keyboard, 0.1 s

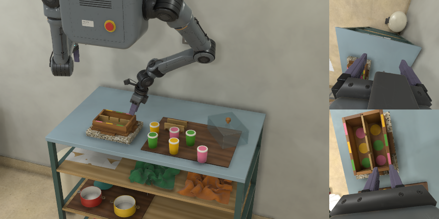R -161 1166 2022, -32 94 12, 33 -1 94, 30. L -502 1010 2267, 1 100 0, 29 -1 96, 94. Base. Camera 1288, 0 50 87, 100 0 0

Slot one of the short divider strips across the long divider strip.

R> d23 f1 w1
